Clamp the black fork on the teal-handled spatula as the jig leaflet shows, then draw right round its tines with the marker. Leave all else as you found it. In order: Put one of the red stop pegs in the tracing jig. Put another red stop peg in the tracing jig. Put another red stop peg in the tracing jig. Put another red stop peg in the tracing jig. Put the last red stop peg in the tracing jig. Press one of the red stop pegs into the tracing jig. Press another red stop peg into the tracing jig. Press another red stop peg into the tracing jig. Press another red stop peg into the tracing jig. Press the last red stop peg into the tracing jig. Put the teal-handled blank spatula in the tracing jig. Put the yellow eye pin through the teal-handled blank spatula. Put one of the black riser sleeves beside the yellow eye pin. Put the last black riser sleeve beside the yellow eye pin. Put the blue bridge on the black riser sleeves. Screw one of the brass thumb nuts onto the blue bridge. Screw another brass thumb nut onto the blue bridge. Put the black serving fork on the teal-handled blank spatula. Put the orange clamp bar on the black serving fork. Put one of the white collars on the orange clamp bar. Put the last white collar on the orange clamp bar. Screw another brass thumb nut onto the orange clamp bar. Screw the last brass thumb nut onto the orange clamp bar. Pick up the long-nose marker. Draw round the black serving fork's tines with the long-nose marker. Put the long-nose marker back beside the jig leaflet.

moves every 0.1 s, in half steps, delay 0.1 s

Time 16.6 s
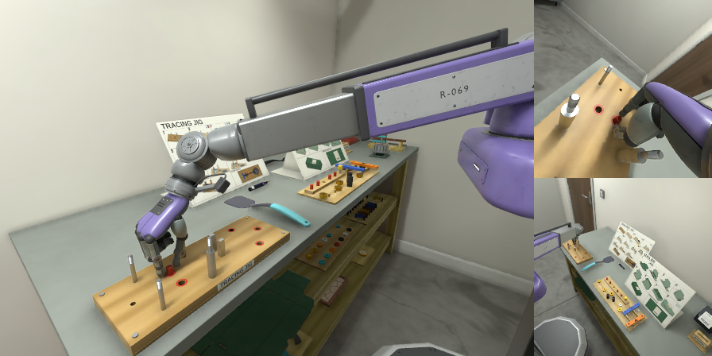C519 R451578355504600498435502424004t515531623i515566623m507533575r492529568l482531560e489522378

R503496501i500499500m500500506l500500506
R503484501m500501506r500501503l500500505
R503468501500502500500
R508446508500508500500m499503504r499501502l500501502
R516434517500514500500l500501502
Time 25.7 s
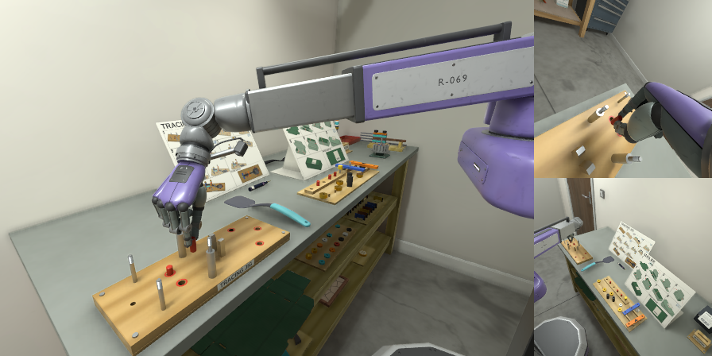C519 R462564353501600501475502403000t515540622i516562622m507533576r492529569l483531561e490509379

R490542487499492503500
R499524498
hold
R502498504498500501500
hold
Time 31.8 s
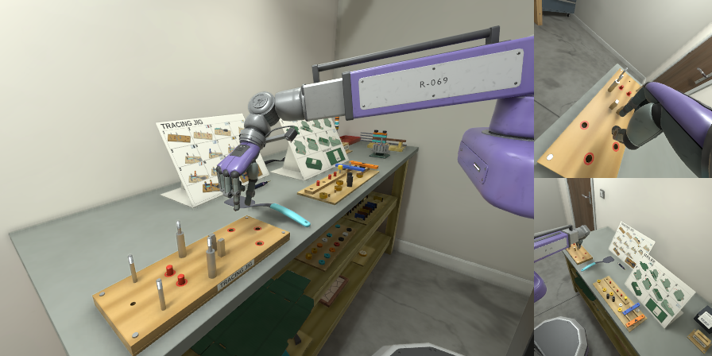C519 R487559387501600496436498423007t515529622i515566623m506536587r491531578l482532570e523506403

R560504616504532500500
R557504615504530500500
R557502615504528498500
R558502616504528498500
R559502614504528498500
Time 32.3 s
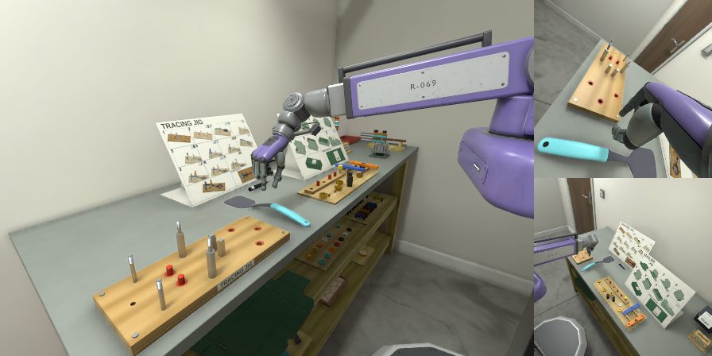C519 R503560417500600497417499444007t515529622i515566623m506536587r491531579l482532570e543506422

R562500615502526499500
R563498612502524499500
R569496612504524498500
R576496607504522498500
R581494600504520498500
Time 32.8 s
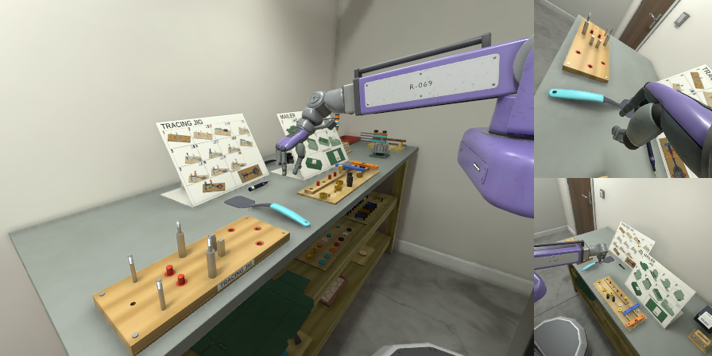C519 R520559447500600498406499466007t515529622i515566623m506536587r491531579l482532570e560505441

R587494597504518498500
R591500591502516499500
R592510584502514499500
R577528564502512499500
R554544542502508499500
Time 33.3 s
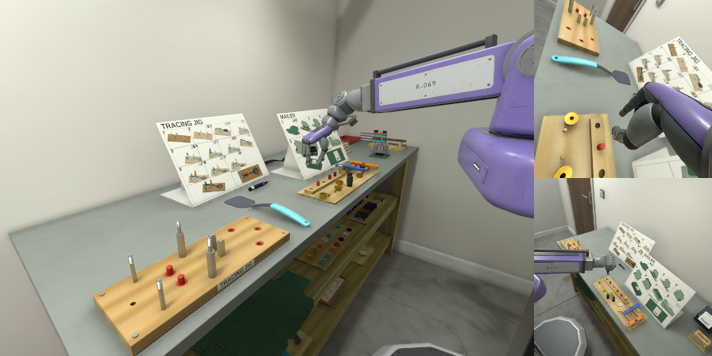C519 R544560470499600499402499481007t515529622i515566623m506536587r491531579l482532570e580505456

R528546523
R510536509
R501522502501500497500
R500508500
hold
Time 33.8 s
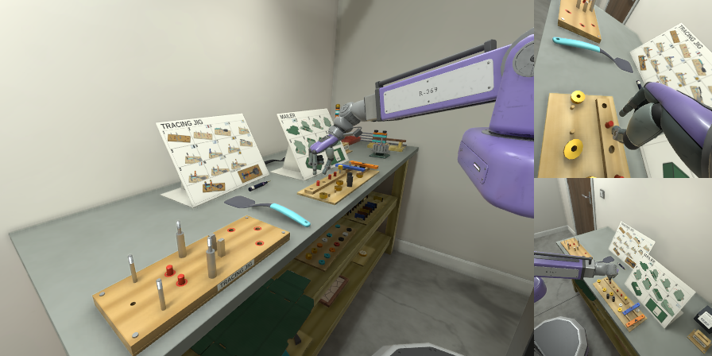C519 R549569474500600500401500483007t515529622i515566623m506536587r491531579l482532570e586513461

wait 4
R499500498
hold
hold
hold
R500510500
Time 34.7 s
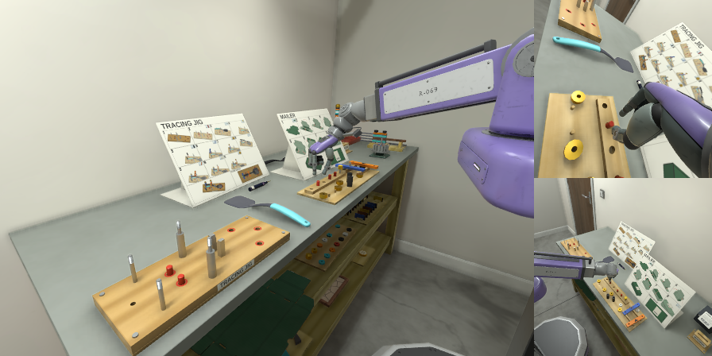C519 R549570474500600500401500483007t515529622i515566623m506536587r491531579l482532570e586513460

R500522500
R500526500
R501526502t500501500i500498500
R501526502t500504500i501495499
R500522500i501495499
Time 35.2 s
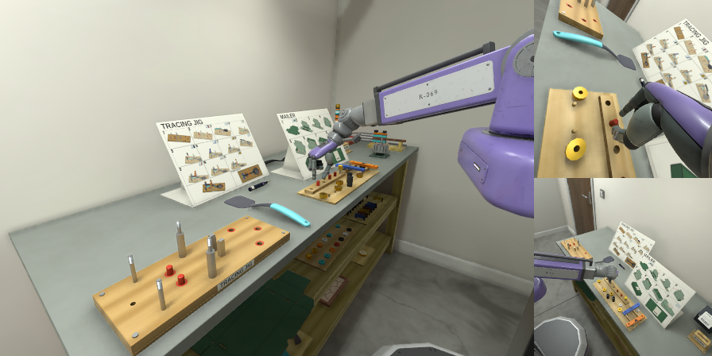C519 R549575474500600500401500483007t515529622i515566623m506536587r491531579l482532570e585517461

R500512500t500504500
Rt500504500i499502500
Rt500504500i499504501
Rt500504500
Rt500504500
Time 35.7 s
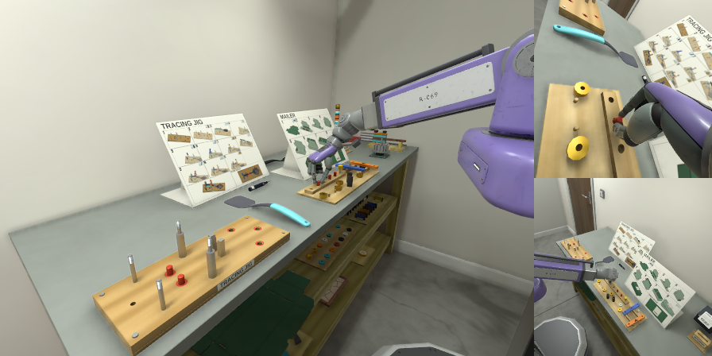C519 R549578474500600500401500483000t515536622i516563622m506536587r491531579l482532570e585520461

Rt500504500i501498500
Rt500504500i501496499
Rt500504500i501495499
Rt500501499i500499500
Rt500506497i500496499m500499497r500499497l500500499
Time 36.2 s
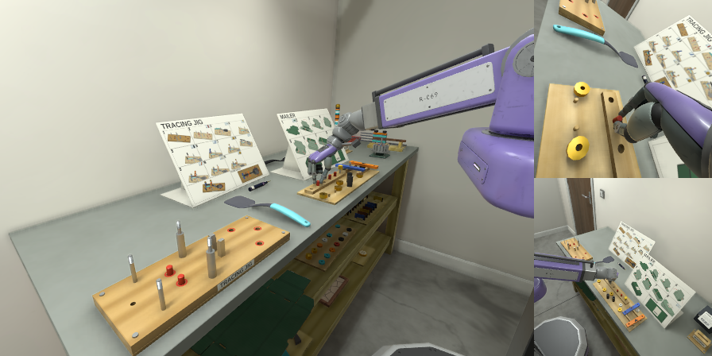C519 R549578474500600500401500483000t515539623i516563622m506536587r491531579l482532570e585520461

Rm500498496r500499496l501499497
Rt500505498m500498496r500499496l501499496
Rm500498496r500499496l501499496
Rm500498496r500499496l501500497
Rm500498496r500499496l501500497
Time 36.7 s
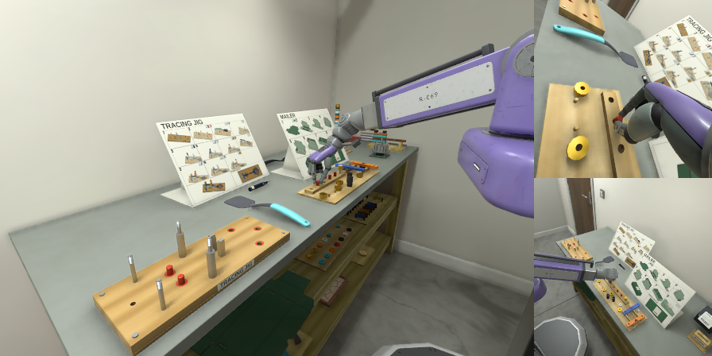C519 R549578474500600500401500483000t515539622i516562622m506535583r491530574l483531565e585520461

R500498500t501505498m500498496r500499496
R500486500m501499496r500499496l500500498
R499472498m501499496
R498456495500496500500
R493446488500492500500t500505498i501495499m500499497r500500498
R474444472500488500500
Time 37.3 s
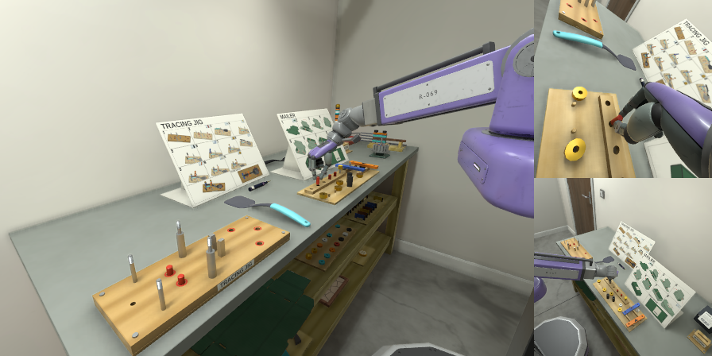C519 R548573474500600500402500482000t516540621i516563622m507533578r492529570l483531561e585516461

R456450450500484500500
R436464430500480500500
R426480417498476501500
R419490411498474501500
R420496409499474503500
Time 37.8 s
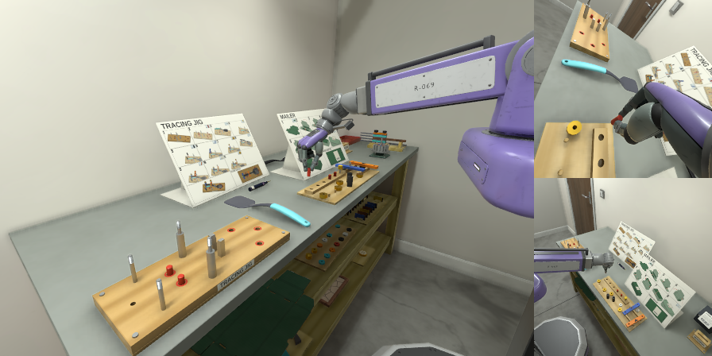C519 R535562460501600500406501466000t516540621i516562622m507533577r492529569l483531561e573506452

R420498409499472503500
R420498409498472501500
R418498409498472501500
R419498411498472501500
R418498409499472503500
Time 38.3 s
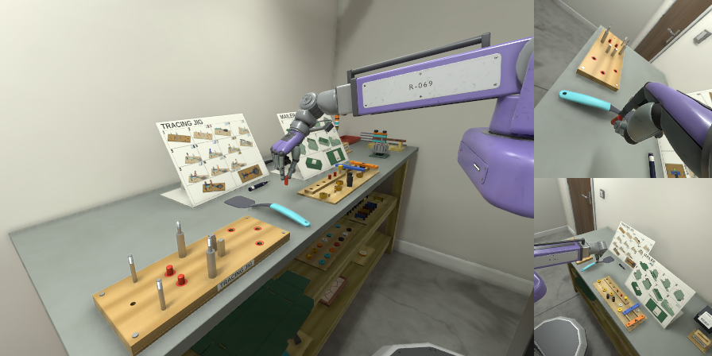C519 R513561435501600501417501444000t516540621i516562622m507533577r492529569l483531561e552506437

R421498410499472503500
R419498411498472501500
R419500411498474501500
R419506411498474501500
R423514414499476503500
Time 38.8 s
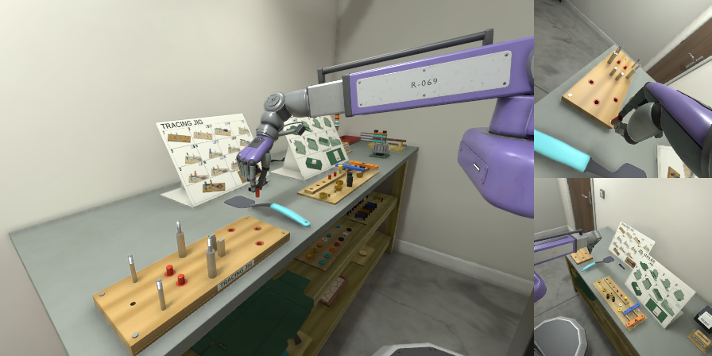C519 R491561411501600501434501425000t516540621i516562622m507533577r492529569l483531561e528506423

R439532431499480503500
R457550451498484501500
R475550474498488501500
R491540491
R502520499499498503500
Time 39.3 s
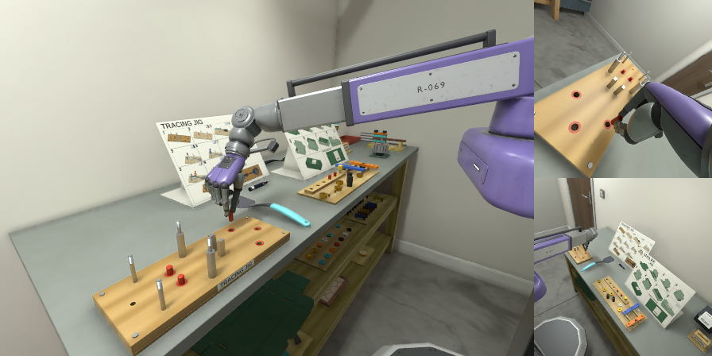C519 R476570395501600501449501414000t516540621i516562622m507533577r492529569l483531561e510514412

R503506501
hold
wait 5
R503498501
R503498503
hold
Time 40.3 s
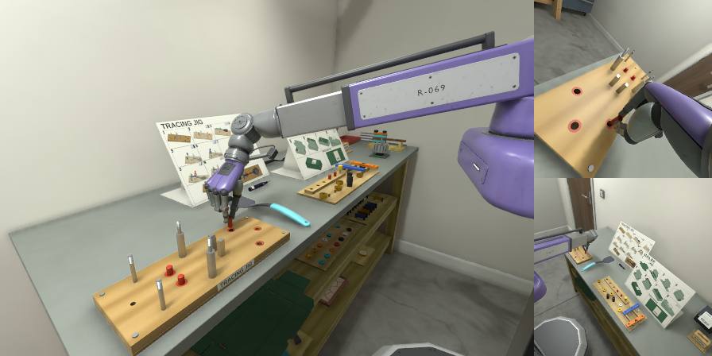C519 R476573395500600500449500414000t516540621i516562622m507533577r492529569l483531561e510517412

hold
hold
R503502503495500498500
R504508505489500496500
R503510503
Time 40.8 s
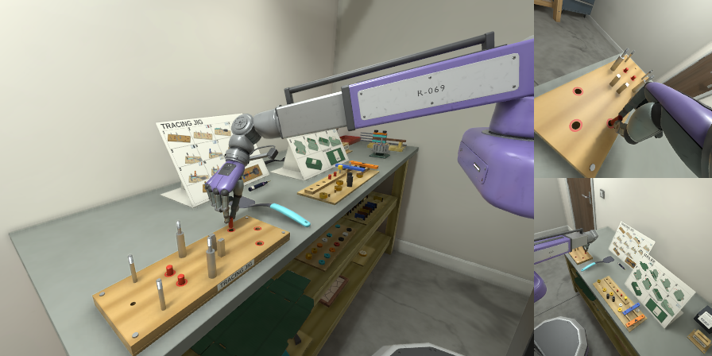C519 R476574395501600498449499414000t516540621i516562622m507533577r492529569l483531561e510517413

R503508501
R503508501
R503506501
R502504499
hold
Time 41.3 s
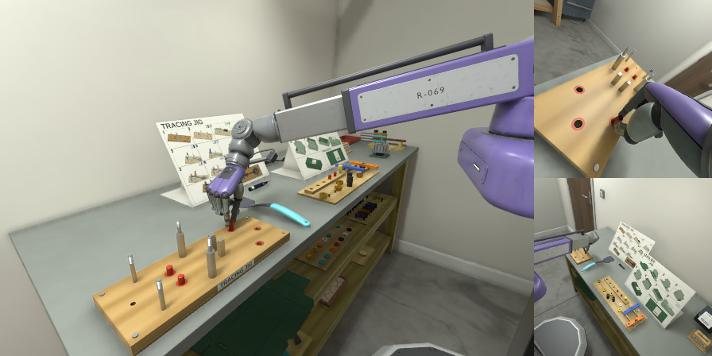C519 R477576395502600496449497414000t516540621i516563622m507533577r492529569l483531561e509520415

hold
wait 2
R503504501t501508497i501491498m500500498r500501498l501500500
R503508501t501511496i501488497m500500497r500500497l501500499
R501510502m500499496r500500496l501500498
R501510502t501511496i502488497m500499496r500500496l501500498
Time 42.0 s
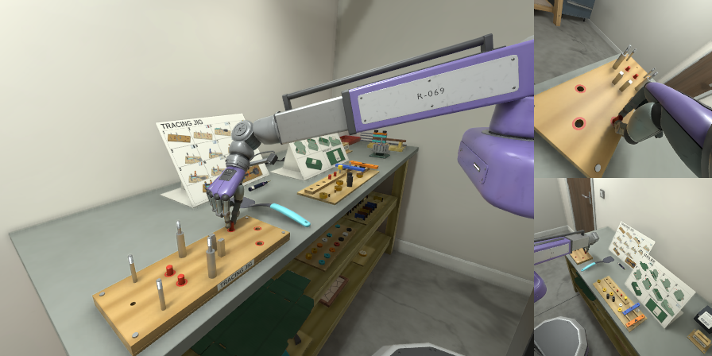C519 R477577395502600496449497414000t516540621i516562622m507533575r492529568l483531560e509521415

Rm500500496r500500496l501500498
R503502501
Rr500500497
hold
hold
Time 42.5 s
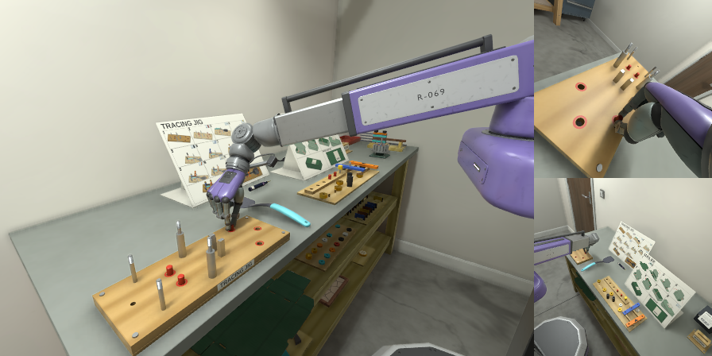C519 R477579395502600496449497414000t515540621i516562622m507533570r492529565l483531557e509523415

Rt501508497i501490498
Rt501505498i501493498
Rt500502499i500498499r500500499
Rt500499500i501500500r500500501
R503498501i500501500r499500500
R503496501t500499500r500500499
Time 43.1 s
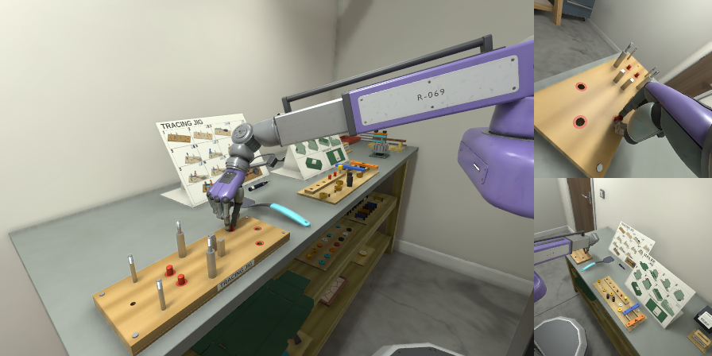C519 R477579395502600496449497414000t515539621i516564622m507533570r493529565l483531557e509523415

Rt500499500i500501500r500500499
Rt500498500i500501500
Ri500501500
hold
R501496502m500500501r499500500l500500501
R501484502t500495500i499502500m500502505r499501506l500499505
R503470501t500493501i499503501m500501510l499500508
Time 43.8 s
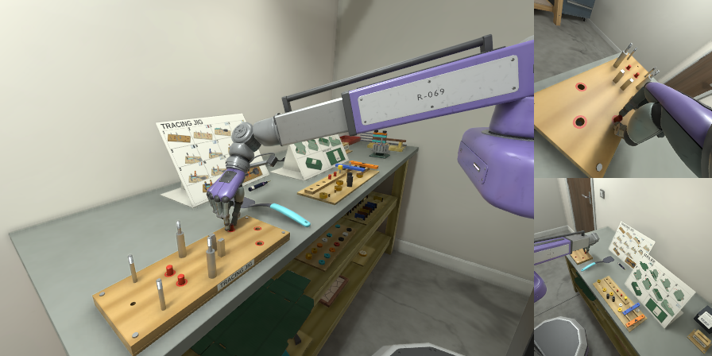C519 R477578395502600496449497414000t515537621i516565622m507533571r492528565l483531557e509522415

R509450505500506500500t500493501m499502512l500500505
R517438514500514500500r500501503l500502508
R538436536500522500500i500499500m500501503r500501503
R556444558500528500500i500498500m500501503r500501503
R571460576500532500500m500501503r499501503
